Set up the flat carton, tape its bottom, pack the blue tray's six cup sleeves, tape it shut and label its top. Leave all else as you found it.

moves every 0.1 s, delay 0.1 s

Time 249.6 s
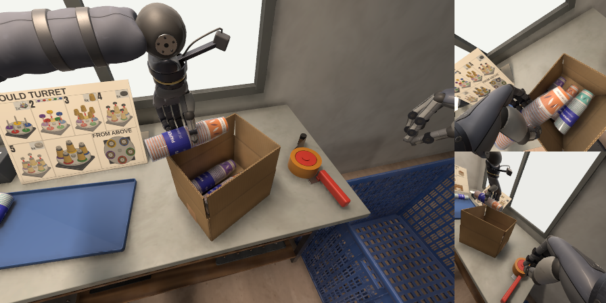C546 R591575327468594507442474577000t515541624i521551626m504549625r488551622l472553609e623596256 L481585343522591464542458420046t515483624i521423626m504423625r487423621l473425609e403530304 E504546

L542530507497484500500e544510520
L524550505498492499500e524523515
L508559504499497498500e509529511
L500559503499499498500e502530508
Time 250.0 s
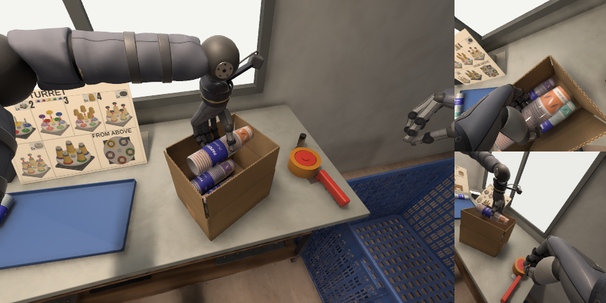C546 R591575327467594507442474577000t515541624i521551626m504549625r488551622l472553609e622596256 L497601346528589465557455431046t515483624i521423626m504423625r487423621l473425609e423534313 E504546

L498556502e500530506
L498551501499501499500e502527505
L499539500
L499527500
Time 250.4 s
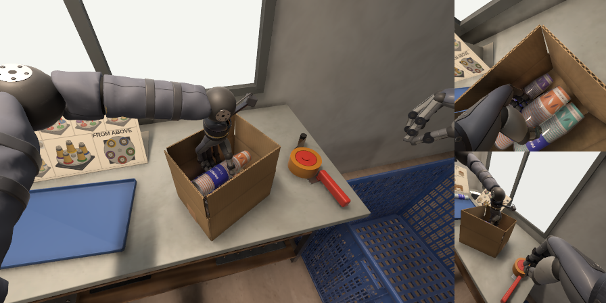C546 R591575327467594507442474577000t515541624i521551626m504549625r488551622l472553609e623596256 L497625346530588463557453432046t515483624i521423626m504423625r487423621l473425609e425546316 E504546

L500521499
L500517498
L500509499
hold
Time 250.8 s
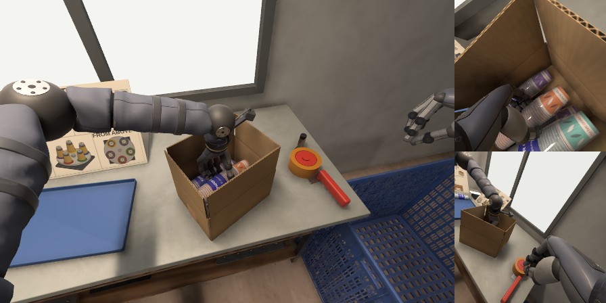C546 R591575327467594508442474577000t515541624i521551626m504549625r488551622l472553609e623596256 L497633346530588464556453432045t515483624i521423626m504423625r487424621l473425609e426552317 E504546

hold
L500501500
Lt500492499i500504499m500502500
Lt500497500i500501500m500501500
L500500500t500501500i500499500m500499500r500499500l500499500
Lt500502500i500498500m500498500r500497500l500497500
